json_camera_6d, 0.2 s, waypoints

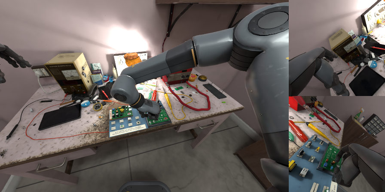R 28 103 484, -1 73 69, 100 -4 6, 6, tips 17 31 107, 25 62 109, 6 44 74, -13 40 66. L -500 -96 368, 0 73 68, 21 66 -72, 96, tips 17 13 122, 29 -106 123, 6 -107 125, -18 -107 121. Base. Head 0 43. Camera 466, 0 -73 -68
{"right": {"position": [0.028, 0.103, 0.484], "rotation": [-0.072, -0.685, 0.725, 0.997, -0.041, 0.061], "gripper": 0.006, "thumb": [0.017, 0.031, 0.107], "index": [0.025, 0.062, 0.109], "middle": [0.006, 0.044, 0.074], "ring": [-0.013, 0.040, 0.066]}, "left": {"position": [-0.500, -0.096, 0.368], "rotation": [0.979, -0.141, 0.149, 0.206, 0.664, -0.719], "gripper": 0.096, "thumb": [0.017, 0.013, 0.122], "index": [0.029, -0.106, 0.123], "middle": [0.006, -0.107, 0.125], "ring": [-0.018, -0.107, 0.121]}, "base": [0.000, 0.000, 0.000], "head": [-0.001, 0.751]}

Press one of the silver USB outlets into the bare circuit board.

{"right": {"position": [-0.058, 0.109, 0.492], "rotation": [-0.072, -0.684, 0.725, 0.997, -0.036, 0.066], "gripper": 0.006, "thumb": [0.017, 0.032, 0.107], "index": [0.025, 0.062, 0.109], "middle": [0.006, 0.044, 0.075], "ring": [-0.013, 0.040, 0.066]}, "left": {"position": [-0.499, -0.095, 0.369], "rotation": [0.979, -0.135, 0.149, 0.202, 0.662, -0.722], "gripper": 0.096, "thumb": [0.017, 0.013, 0.122], "index": [0.029, -0.106, 0.123], "middle": [0.006, -0.107, 0.125], "ring": [-0.018, -0.107, 0.121]}, "base": [0.000, 0.000, 0.001], "head": [0.000, 0.751]}
